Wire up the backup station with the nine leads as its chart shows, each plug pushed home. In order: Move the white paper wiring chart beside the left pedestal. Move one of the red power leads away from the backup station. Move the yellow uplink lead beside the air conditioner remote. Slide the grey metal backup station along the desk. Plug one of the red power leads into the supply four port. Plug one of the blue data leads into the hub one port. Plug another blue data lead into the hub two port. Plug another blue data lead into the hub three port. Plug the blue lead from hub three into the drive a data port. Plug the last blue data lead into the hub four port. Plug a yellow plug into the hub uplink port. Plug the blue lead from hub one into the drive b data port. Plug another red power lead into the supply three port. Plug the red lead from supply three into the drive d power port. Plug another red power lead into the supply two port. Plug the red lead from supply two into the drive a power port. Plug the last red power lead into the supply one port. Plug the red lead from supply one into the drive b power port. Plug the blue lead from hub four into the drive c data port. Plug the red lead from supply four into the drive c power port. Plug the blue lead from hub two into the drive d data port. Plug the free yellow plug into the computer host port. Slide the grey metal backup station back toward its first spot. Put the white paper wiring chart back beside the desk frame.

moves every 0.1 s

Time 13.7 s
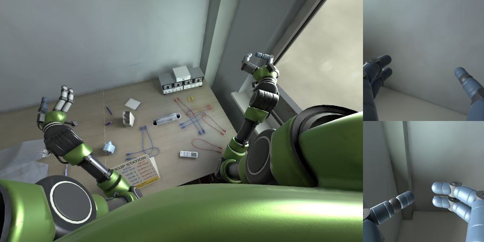C562 R579586382469487594405511471025t500479630i512520630m488520630e556655266 L369601332472486595409534477100t500559645i512442647m488442647e445656233 E488562

L503533489515486465500t500488500i500511500m500512500
L503530488517484466500t500488500i500512500m500512500
L503527487518482467500t500489500i500511500m500512500
L503525486520481468500t500488500i500512500m500512500
L503524486522481470500t500488500i500512500m500512500
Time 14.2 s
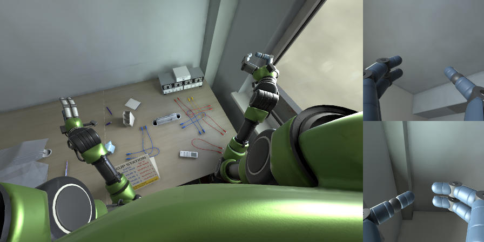C562 R579586382469487594405511471025t500479630i512520630m488520630e556655267 L370614326440484578446580475065t500541646i512459647m488460647e450655225 E488562

L503525485523480472500t500488500i500512500m500512500
L503525484523479472500t500496500i500503500m500502500
L504526483523478473500t500493499i500506499m500506499
L504528482523477473500t500496500i500504500m500504500
L505531482522476474500t500496500i500505500m500505500
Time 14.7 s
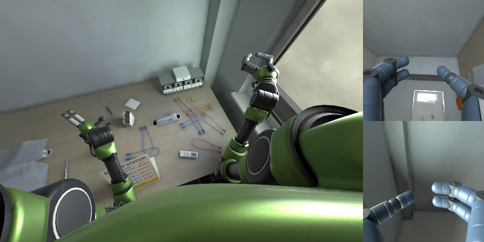C562 R579586382469487594405512471025t500479630i512520630m488520630e556655267 L371625320415490551486599495045t500531645i512469646m488469646e450655222 E488562

L507533481522475474500t500494499i500505500m500504500
L508535480521475475500t500485496i500511498m500511498
L510537479521473475500t500501500i500501500m500501500
L511539478520472476500t500505501
L513541478519471476500t500508502
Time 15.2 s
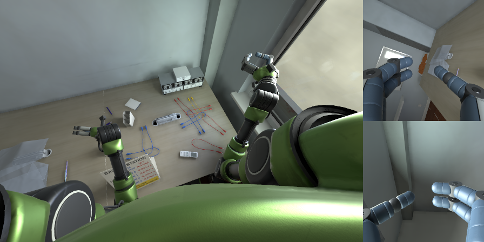C562 R579586382469487594405511471025t500479630i512520630m488520630e556655267 L374642310402515514519593530035t500526645i512474646m488474646e448655223 E488562

L514542478517471476500
L516542478516470476500
L518542478515468477500
L519541478514467477500
L521540478513466478500
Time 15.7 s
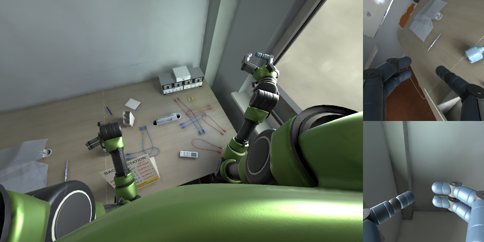C562 R579586382469487594405511471025t500479630i512520630m488520630e556655267 L382662300417550477526573564039t500529645i512472647m488473646e447655225 E488562

L522538479512466478500
L523537480511465479500
L523534482510465479500
L523532483509464480500
L523528485508464480500
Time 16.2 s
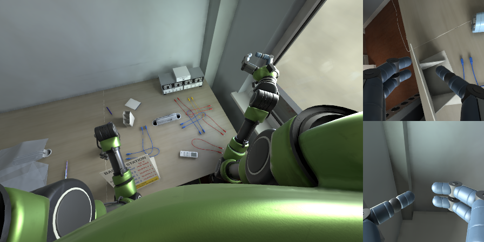C562 R579586382469487594405511471025t500479630i512520630m488520630e556655266 L395681290463579452502553585040t500529645i512472647m488473646e447655227 E488562

L523525487507464481500
L522522489506465482500
L520519491505467483500
L517514494504471486500
L513510496503476488500
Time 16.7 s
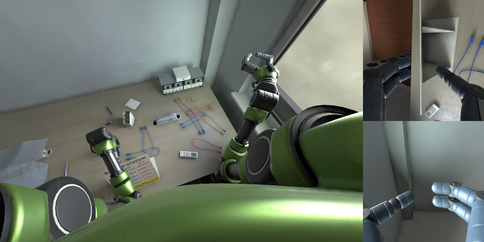C562 R579586382469487594405512471025t500479630i512520630m488520630e556655266 L405690287508587451474549583040t500529645i512472647m488473646e448655228 E488562

L508506498502485493500
hold
hold
hold
L501504496t500496500i500504500m500504500
L502508494t500495500i500505500m500505500
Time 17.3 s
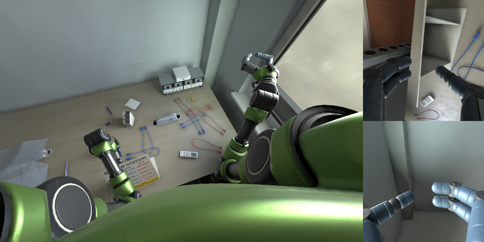C562 R579586382469487594405511471025t500479630i512520630m488520630e556655266 L407692286519587455466549580038t500528645i512473647m488473646e449655228 E488562

L503513491i500505500
L503515490t500495500i500505500m500505500
L504517489t500497499i500502499m500502499
L504518489t500490497i500508498m500508498
L505519488t500497500i500502500m500502500
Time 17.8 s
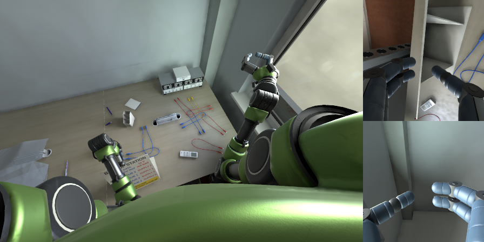C562 R579586382469487594405512471025t500479630i512520630m488520630e556655267 L409699282519587454466549580023t500520644i512480646m488480646e452655223 E488562

L504518489t500493498i500506499m500506499
L504515490t500504502i500498501m500498501
L503512492
L502507495
hold
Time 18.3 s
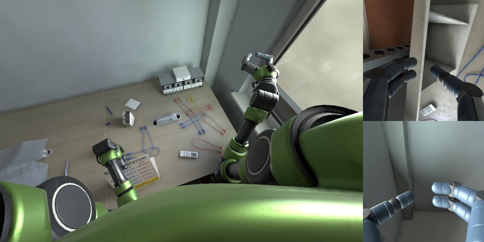C562 R579586382469487594405511471025t500479630i512520630m488520630e556655267 L410705279519587454466549580023t500521645i512481646m488481646e455654220 E488562

hold
hold
Lt500495500i500504500m500504500
L500500498
Lt500495500i500504500m500504500
Lt500495500i500504500m500504500
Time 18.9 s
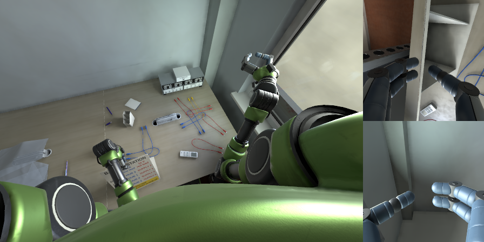C562 R579586382469487594405512471025t500479630i512520630m488520630e556655267 L410706279519587455466549580016t500517646i512484646m488484646e455654219 E488562

Lt500495500i500504500m500504500
Lt500495500i500504500m500504500
Lt500495500i500504500m500504500
Lt500495500i500504500m500504500
Lt500495500i500505500m500504500
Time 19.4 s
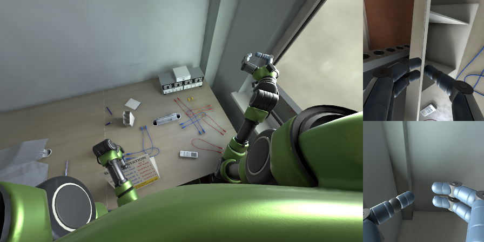C562 R579586382469487594405511471025t500479630i512520630m488520630e556655267 L410706279519587455466549580003t500509646i512489647m488489647e455654219 E488562

Lt500497498i500502499m500502499
Lt500491495i500507497m500507497
Lt500484490i500513493m500513493
Lt500480488i500517492m500516492
Li500516492
Lt500481489m500516493
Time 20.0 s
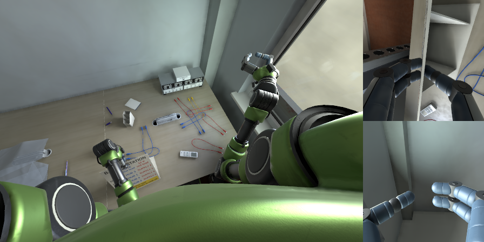C562 R579586382469487594405512471025t500479630i512520630m488520630e556655267 L410706279519587455466549580000t500506644i512491645m488491645e455654219 E488562

L500499499
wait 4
L500499500
hold
hold
hold
L500495498
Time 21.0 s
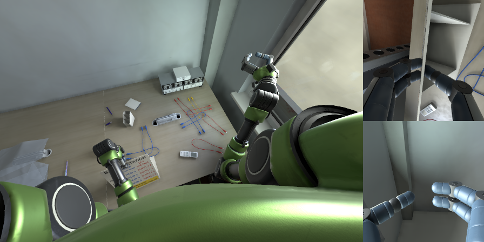C562 R579586382469487594405512471025t500479630i512520630m488520630e556655267 L410706279519587455466549580000t500506644i512491645m488491645e455654219 E488562

L500492497
L501489497
L501489497
L501492497
L500495498
